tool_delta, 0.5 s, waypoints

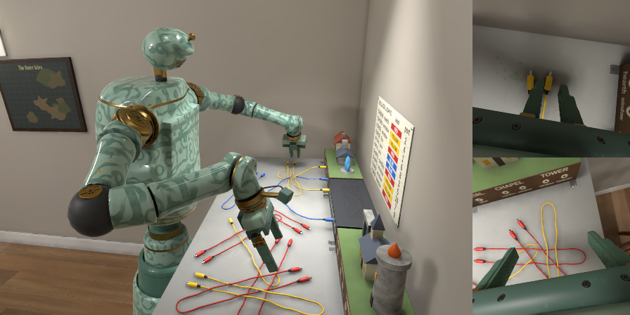R 68 468 609, 37 93 -8, -21 0 -98, 110. L 275 582 1510, 13 91 40, 95 0 -31, 24. Base. Camera 641, -2 36 93, 100 5 0

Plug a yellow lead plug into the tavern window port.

R500500500 L484498541502500498500 B500500500
